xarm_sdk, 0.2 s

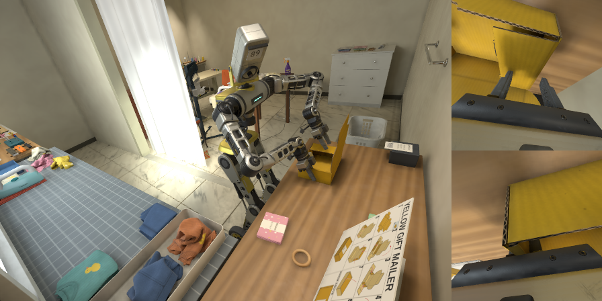R 450 -59 21, 48 2 -88, -4 100 0, 9. L 442 163 94, 51 2 -86, -5 100 -1, 56. Base. Camera 710 -952 773, -59 62 -52, 78 61 -15
right.set_servo_cartesian([450.3, -58.8, 21.5, -180.0, 28.7, -177.7])
right.set_gripper_position(73)
left.set_servo_cartesian([442.5, 162.8, 94.0, -179.6, 30.4, -177.0])
left.set_gripper_position(436)
base.move(0.0, 0.0, 0.0)

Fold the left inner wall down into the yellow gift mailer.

right.set_servo_cartesian([451.4, -58.0, 17.8, -180.1, 30.0, -177.8])
right.set_gripper_position(68)
left.set_servo_cartesian([441.8, 160.7, 60.0, -179.8, 30.0, -177.1])
left.set_gripper_position(437)
base.move(0.0, -0.1, 0.0)
